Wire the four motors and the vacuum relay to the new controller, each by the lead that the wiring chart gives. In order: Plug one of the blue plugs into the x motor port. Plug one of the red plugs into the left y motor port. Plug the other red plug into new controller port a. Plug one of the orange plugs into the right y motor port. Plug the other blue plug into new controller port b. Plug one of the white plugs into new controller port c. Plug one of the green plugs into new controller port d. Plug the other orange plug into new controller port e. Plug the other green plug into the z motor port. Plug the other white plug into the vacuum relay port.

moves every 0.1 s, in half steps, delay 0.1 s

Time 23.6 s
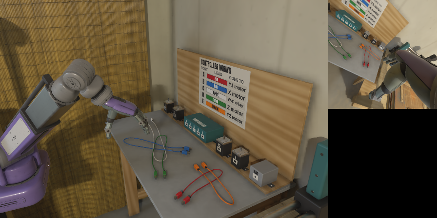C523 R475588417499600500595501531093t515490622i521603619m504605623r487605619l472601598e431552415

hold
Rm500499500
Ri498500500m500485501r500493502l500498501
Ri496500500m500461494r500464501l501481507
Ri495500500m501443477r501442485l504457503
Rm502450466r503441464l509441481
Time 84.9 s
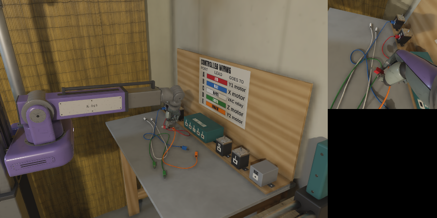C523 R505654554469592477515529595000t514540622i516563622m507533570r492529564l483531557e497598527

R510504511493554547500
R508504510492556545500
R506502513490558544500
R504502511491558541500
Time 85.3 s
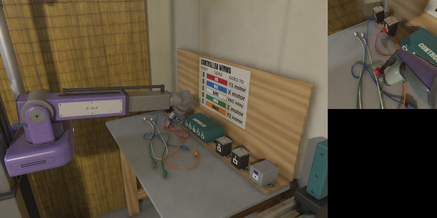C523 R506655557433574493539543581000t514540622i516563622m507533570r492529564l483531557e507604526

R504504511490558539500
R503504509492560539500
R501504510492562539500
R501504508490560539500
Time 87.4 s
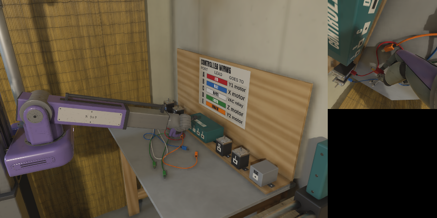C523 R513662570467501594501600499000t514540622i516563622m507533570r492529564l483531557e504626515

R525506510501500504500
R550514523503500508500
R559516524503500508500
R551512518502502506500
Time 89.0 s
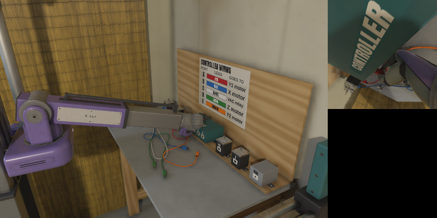C523 R528664576468501595496600498000t512539623i516562622m507532570r492529564l483531557e520629521

R494504502i502489497
R487504498
R484504497t504516494i502487497
R486506496t503521491i502481495
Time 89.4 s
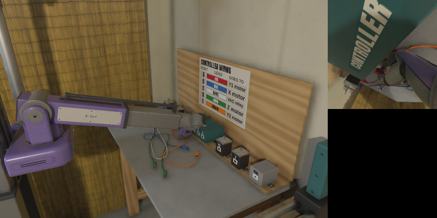C523 R527664576468501595497600498000t513540623i516563622m507533570r492529564l483531557e519628521

Rt504522490i503479494
Ri503481494
Rt504520492i503484496
Rt503518493i501485496
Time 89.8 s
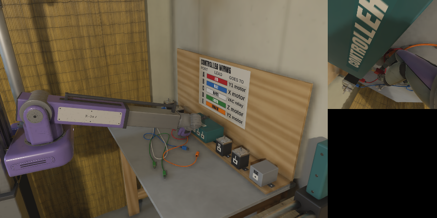C523 R526664576467501594497600498000t513540623i517563622m507533570r492529564l483531557e517628521

Rt503518492i501484495
Rt504517493i501487496
Rt504516494i502488497
Rt504517493i502485496
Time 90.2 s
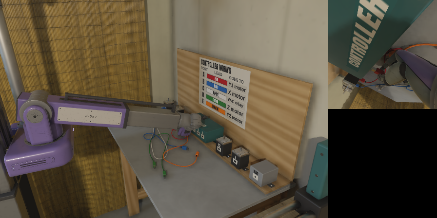C523 R526664576467501594497600498000t513540623i516563622m507533570r492529564l483531557e517628521

R499506498503500509500t504522490i503480494
R505508502501500521500i503479494
R512510504500500525500
R515510507t505523490
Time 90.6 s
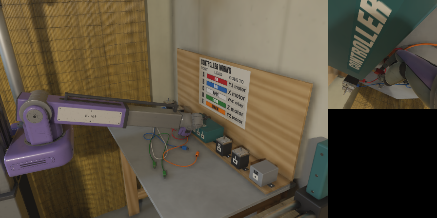C523 R527664576467501594490599495000t512540623i517562622m507533570r492529564l483531557e519628521

R513510506t505520492i502484496
R506508506t506516494i502488497
Rt506514495i501491498
Rt506512496i501493498
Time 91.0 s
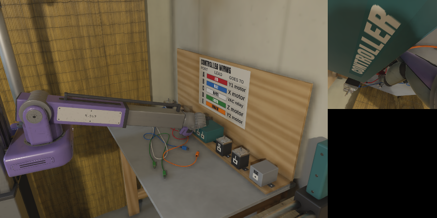C523 R529664577467501594486599494000t510539623i516562622m507533570r492529564l483531557e523629523

Rt506511497i501494499m500500501r499500500l501500502
Rt506510497m500500503l501500503
Ri501495499m500500504r499500501l501500504
R497506503500498500500t506510497i501496499m500500504r500500502
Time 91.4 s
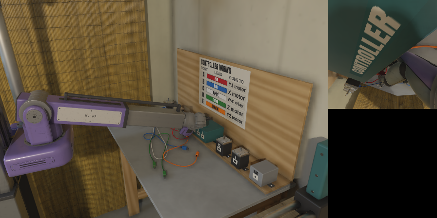C523 R529664577467501594486599494000t510538623i516562622m506533571r492529565l483531558e524629522

R484500497486494496500t503509497m500500504l501500504
R471488491471492489500t502508498i500498500m500501505r500501502l500500504
R466472486457490481500t501506498m500501505r499501502l500500504
R466464482448488473500t500508497i500495499m500501505r499500502l500501504
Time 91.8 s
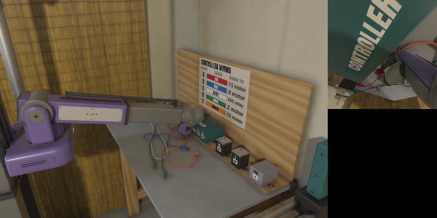C523 R525664576464518591492597478000t513539623i516562622m506533575r492530569l483531561e520623525

R472464480443490471500t500511496i501491498m500500502r500500499l501501501
R478468478443492469500t500513495i502489498m500499499r500500496l501500498
R481474475442494467500t501514494i502488497m500499497r500499496l501500496
R482480472442496467500i502487497m501499496r500499496
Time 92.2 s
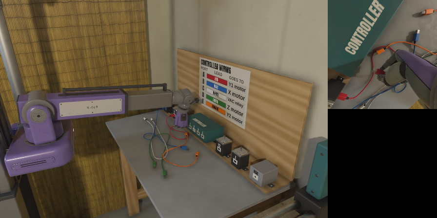C523 R521659570467560573514580441000t512539623i516563622m506533575r492530569l483531561e509605537

R481488470442496467500i501488497r500500496l501500497
R483498470441496465500t502517493i502484495m500499497r500500496
R484506472443496465500i502486496
R485516474446494466500t503516494m500500498
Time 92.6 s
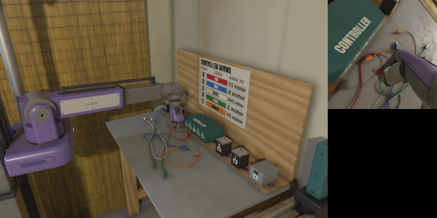C523 R518659563484590541532544416000t511539622i516562622m507533572r492529565l483531557e495599550

R486524477449494469500t505521491i503481494
R490526484459494474500t505522491i503480494
R492524488471496483500r500500498
R495524491482498489500
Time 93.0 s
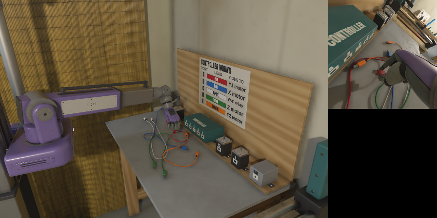C523 R517664558502600510542508409000t510540622i518562622m507533571r492529565l483531557e482607561

R494530494t506519492i500482494
R497532497t506515494i499487496
R497528497t506512496i499490497
R499518498t507513495i501488497
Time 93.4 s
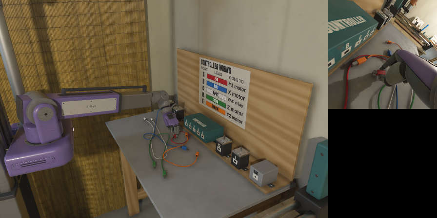C523 R516671557505600504542501409000t509540622i516562622m507533571r492529564l483531557e480615564

R499508498t507519492i503481494
R499502498t505521491i503479494
Ri503478493
Ri503479494
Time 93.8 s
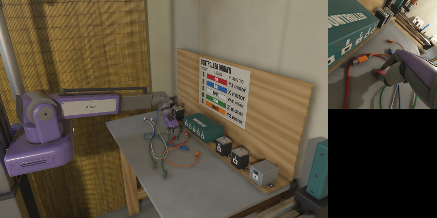C523 R516673557505600504542501409000t511540622i516562622m507533571r492529564l483531557e480617564

Rt505519492i503482495
Rt505517494i503484496
Rt502510497i501492498r500500499
Rt500501500i499499500m500500499r500500499
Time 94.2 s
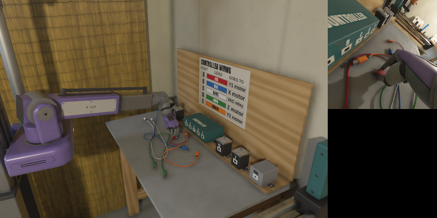C523 R516673557505600504542501409000t511539623i517562622m507533571r492529564l483531557e480617564

Rt500500499i499501500m500501500r499500500l499500500
Rt500500499m500500501r499500500l499500500
Rt501500499i500501500m500499500r500500499l501500500
R499500498i500501500m500500499r501500500l501500500
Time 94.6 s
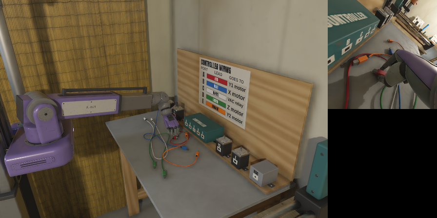C523 R516673558505600504542501409000t510537622i516564622m507533572r492529564l482531557e480617564

Rt500496500i499505501m500500499
Rt503489500i499509501m500502504r500500503l500501504
Rt504487499m500501510r499501510l500500507
Rt504491499i500503500m500501507l500501510
Rt502498500i500499500m500500508l500500505
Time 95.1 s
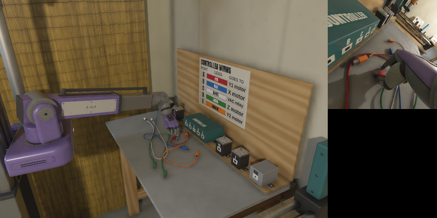C523 R516673558505600504542501409010t513528622i515572623m507534576r493529568l483531560e480617564

Ri500497500m499501506r499502505l500501506
Rt500502501i500497500m499501505r499501503
Rm500501503
Rt500501500m500501502r500500501l500501502
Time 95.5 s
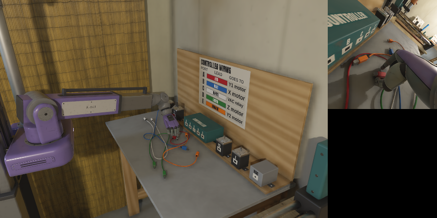C523 R516673558505600504542501409011t515526622i515569623m506535584r491531577l482532568e480617564

R499496498m500501502l500501502
R499490498
R499480498
R496470495l500500501
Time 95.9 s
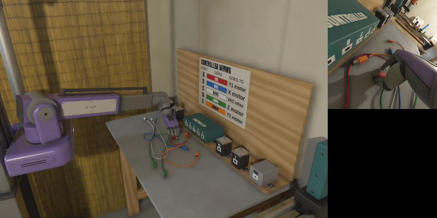C523 R516672558505600504542501409010t515527622i515568623m506536587r491531578l482532570e480617564

R489460491
R486464490
R491480493
hold
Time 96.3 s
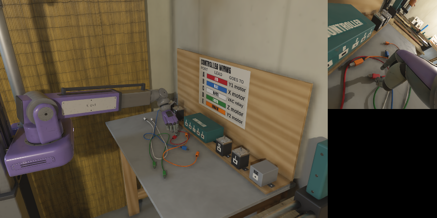C523 R514666557505600504542501409010t515527622i515568623m506536587r491531579l482532570e478611563

R499498498
hold
hold
R497496497506498487500
R495494498512498475500
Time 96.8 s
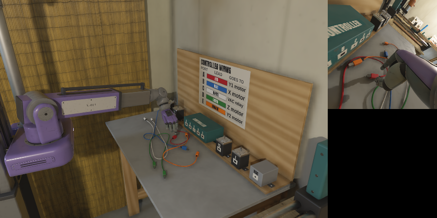C523 R514665557508599506543501410010t515527622i515568623m506536587r491531579l482532570e476610562

R492492496519500462500
R492494496520500455500
R494500496514500468500
R497504497507500485500
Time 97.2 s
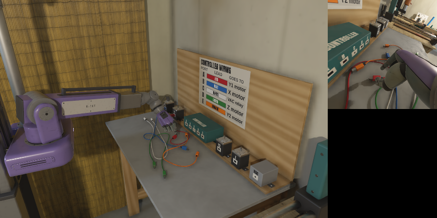C523 R514664557532593517543501410010t515527622i515568623m506536587r491531579l482532570e466612557

hold
R499502496501500497500
hold
hold
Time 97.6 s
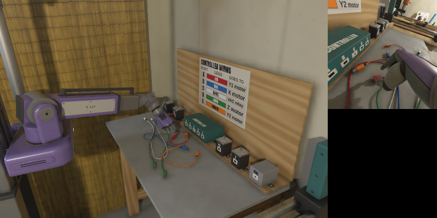C523 R514665557536591519543501410010t515527622i515568623m506536587r491531579l482532570e463614555

hold
R501502497500476500500
R502506495500450500500
R502506493500440500500
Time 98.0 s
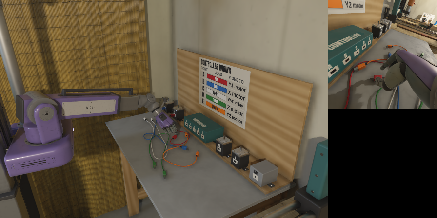C523 R514666557534591522553501415010t515527622i515568623m506536587r491531579l482532570e462615553

R501508496500444500500
R499524496502464499500
R497538497
R499534498
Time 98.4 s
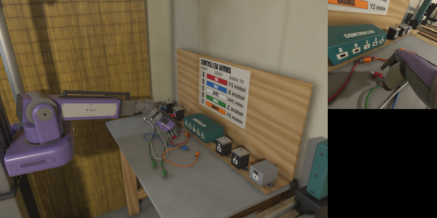C523 R514670557525591532577501437010t515527622i515568623m506536587r491531579l482532570e459617541

R499520498500500500500
R499508496
hold
hold
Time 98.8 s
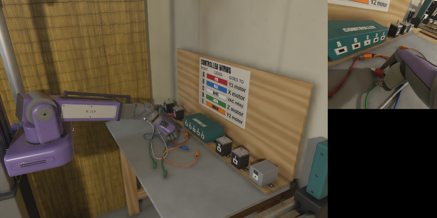C523 R514673557525591532578501437010t516528622i515568623m506536587r491531579l482532570e459621541

hold
Rt498502500i500495499
Rt499504500i501494499
Rt498504500
Rt498504500i500501500
Rt498505500
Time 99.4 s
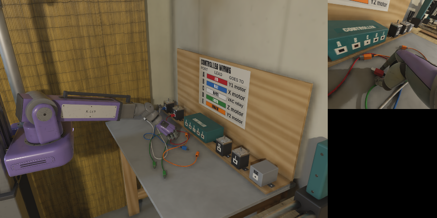C523 R514673557525591533578502437006t517528622i516563622m506536587r491531579l482532570e459621541

Rt498505500
Rt498506500i499506501
Rt498507499
Rt498507499
Rt498503499i500497500r500500499
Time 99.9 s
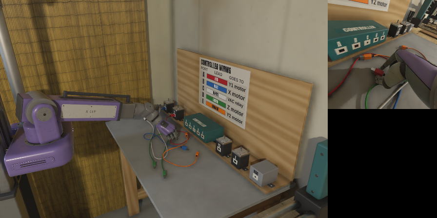C523 R514673557525591533578502437006t517532623i515570623m506536587r491531579l482532570e459621541

Rt498507497i501491499m500499498r500500498l501500499
Rt499514495i502484497m500498496r500499496l501499497
Rt500520492i503480495m500498496r500499496l502499496
Rm500498496r500499496l502499496
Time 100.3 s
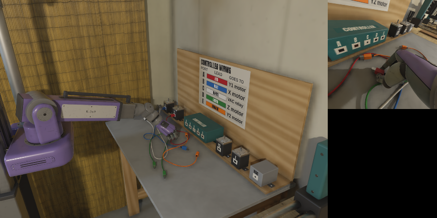C523 R514674557525591533577502437000t517538621i516562622m506535584r491531576l482532568e459621541

R501500497m500498496r500499496l502500496
Rm500499496r500499496l501499496
Rm501499496r500499496l501499496
Ri503483495m501499496r500499496l500499496
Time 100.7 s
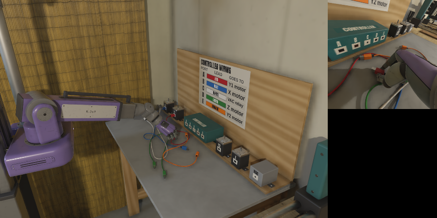C523 R514674557525591532577501437000t517539621i516562622m506533579r492529572l484531563e459621541

Rm500499496r500499496
Rm500499496r500499496l500500498
Rm500499496r500499496
hold
Rm500500497r500500497l500501499
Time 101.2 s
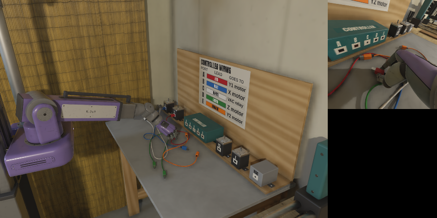C523 R514674557525591532577501437000t517539621i516562622m507532574r492528567l483530558e459621541

R499498496
R499494496
R499486496t501513495i502487497m500501498r500501498
R499478498t501507497i501493498r500501498l501500500
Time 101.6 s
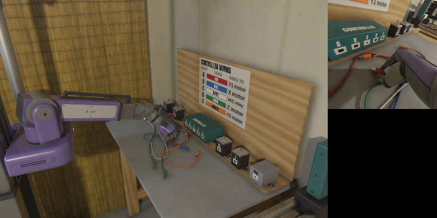C523 R514673556525591532577501437000t516539621i516562622m507532571r492528565l483531557e459621541

R499468498t501505499i500494499r500501498
R500460500
R499462498t500506498i500495499
R502472499
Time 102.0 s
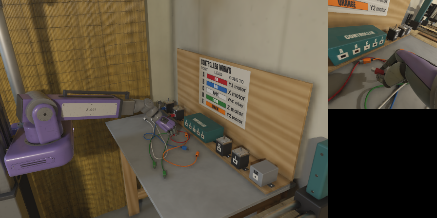C523 R514665556525591532577501437000t517537622i516562622m507532570r492529564l483531556e458614540

R502484499t501510497i501492498m500500501
R501492497
hold
hold
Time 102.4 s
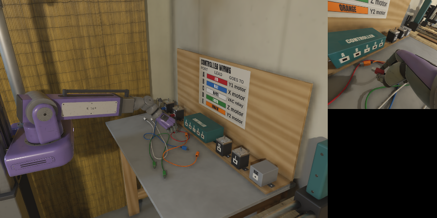C523 R514663556525591532577501437000t517539622i516563622m507533570r492529564l483531556e459613541

hold
R501486502513506508500
R500472506527512516500
R503464508541516526500t501509497i502490498
